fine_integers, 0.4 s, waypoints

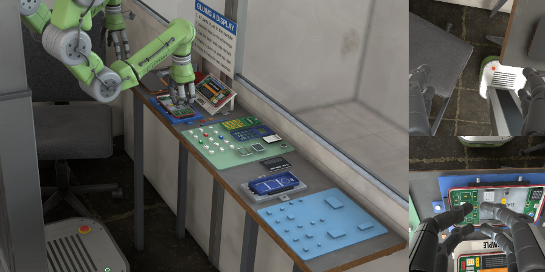R 426 -114 47, 7 6 -100, -1 100 6, 9, tips 18 -12 146, 18 13 146, -18 12 146, -18 -12 146. L 352 314 78, 0 0 -100, 12 -99 0, 126, tips 18 74 147, 18 -74 147, -18 -74 147, -18 74 147. Base. Camera -405 -1746 961, 43 76 -49, 88 -47 5
42623,-11383,4735,-44,30712,964,903,1803,-1238,14603,1842,1265,14615,-1842,1201,14630,-1842,-1168,14597,35239,31386,7832,31354,1834,3,12610,1842,7401,14657,1842,-7407,14654,-1842,-7408,14654,-1842,7409,14653,0,0,0

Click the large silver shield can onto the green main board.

41892,-9027,4637,8,29702,108,1065,1803,-1345,14647,1842,1363,14669,-1842,1316,14650,-1842,-1329,14659,35206,31382,7851,31360,1704,16,12610,1842,7401,14657,1842,-7410,14652,-1842,-7410,14652,-1842,7409,14653,0,24,-1
